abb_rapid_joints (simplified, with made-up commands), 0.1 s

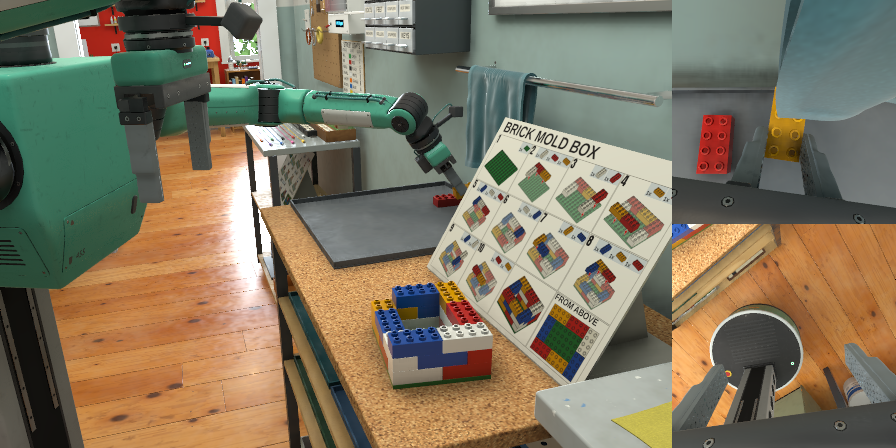R joints 127 58 -93 128 -57 100 -108, 381 -239 307, 0 0 -100, 0 -100 0, 110. L joints 67 71 -70 94 58 -63 43, 676 536 69, 54 17 -82, 26 -96 -3, 30. Torso joints 543. Base. Camera 649 -786 451, -18 92 -33, 98 18 -5
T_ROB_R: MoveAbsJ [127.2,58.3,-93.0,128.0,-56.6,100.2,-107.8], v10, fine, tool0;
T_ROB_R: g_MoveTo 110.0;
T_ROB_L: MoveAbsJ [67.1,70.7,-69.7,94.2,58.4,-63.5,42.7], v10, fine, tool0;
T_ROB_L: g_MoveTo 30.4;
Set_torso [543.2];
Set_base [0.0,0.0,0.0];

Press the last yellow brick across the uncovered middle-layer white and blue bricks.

T_ROB_R: MoveAbsJ [127.2,58.3,-93.0,128.0,-56.7,100.2,-107.8], v10, fine, tool0;
T_ROB_L: MoveAbsJ [66.4,74.0,-69.0,101.7,58.1,-62.3,42.6], v300, fine, tool0;
T_ROB_L: g_MoveTo 0.0;
